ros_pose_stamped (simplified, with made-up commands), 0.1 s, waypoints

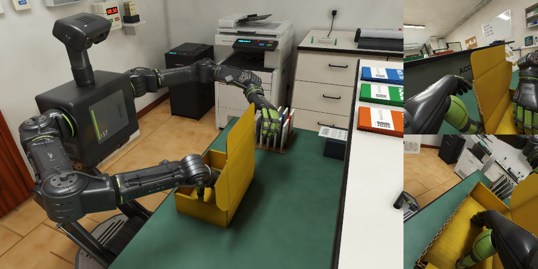R 488 -38 816, 0 2 -100, -4 100 2, 90, tips 15 -6 125, 21 99 125, 5 99 125, -13 100 122, -27 99 105. L 588 132 983, 8 -63 -77, -76 46 -46, 78, tips 12 1 124, 21 -91 125, 4 -92 125, -13 -92 122, -27 -93 108. Base. Camera 797 -637 1460, -40 75 -52, 89 44 -5
right_pose: {position: {x: 0.4880, y: -0.0380, z: 0.8163}, orientation: {x: -0.019, y: 1.000, z: 0.009, w: 0.003}}
right_gripper: {position: 0.0905}
right_thumb: {thumb_x: 0.0153, thumb_y: -0.0062, thumb_z: 0.1247}
right_index: {index_x: 0.0212, index_y: 0.0995, index_z: 0.1249}
right_middle: {middle_x: 0.0045, middle_y: 0.0990, middle_z: 0.1252}
right_ring: {ring_x: -0.0129, ring_y: 0.1000, ring_z: 0.1217}
right_little: {little_x: -0.0275, little_y: 0.0988, little_z: 0.1052}
left_pose: {position: {x: 0.5882, y: 0.1325, z: 0.9830}, orientation: {x: 0.407, y: -0.849, z: 0.320, w: 0.106}}
left_gripper: {position: 0.0779}
left_thumb: {thumb_x: 0.0115, thumb_y: 0.0014, thumb_z: 0.1238}
left_index: {index_x: 0.0213, index_y: -0.0912, index_z: 0.1252}
left_middle: {middle_x: 0.0036, middle_y: -0.0918, middle_z: 0.1251}
left_ring: {ring_x: -0.0127, ring_y: -0.0916, ring_z: 0.1215}
left_little: {little_x: -0.0274, little_y: -0.0934, little_z: 0.1076}
base: {forward: 0.0000, left: 0.0000, turn_left: 0.000}

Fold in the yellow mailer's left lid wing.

right_pose: {position: {x: 0.4876, y: -0.0391, z: 0.8074}, orientation: {x: -0.018, y: 1.000, z: -0.003, w: -0.002}}
right_gripper: {position: 0.0931}
right_thumb: {thumb_x: 0.0154, thumb_y: -0.0061, thumb_z: 0.1238}
right_index: {index_x: 0.0212, index_y: 0.0995, index_z: 0.1248}
right_middle: {middle_x: 0.0016, middle_y: 0.1051, middle_z: 0.1262}
right_ring: {ring_x: -0.0129, ring_y: 0.1002, ring_z: 0.1216}
right_little: {little_x: -0.0278, little_y: 0.0997, little_z: 0.1049}
left_pose: {position: {x: 0.5790, y: 0.1199, z: 0.9830}, orientation: {x: 0.457, y: -0.800, z: 0.374, w: 0.110}}
left_gripper: {position: 0.0650}
left_thumb: {thumb_x: 0.0148, thumb_y: -0.0077, thumb_z: 0.1247}
left_index: {index_x: 0.0213, index_y: -0.0862, index_z: 0.1252}
left_middle: {middle_x: 0.0036, middle_y: -0.0868, middle_z: 0.1251}
left_ring: {ring_x: -0.0127, ring_y: -0.0865, ring_z: 0.1216}
left_little: {little_x: -0.0274, little_y: -0.0883, little_z: 0.1096}
base: {forward: -0.0003, left: 0.0000, turn_left: 0.000}
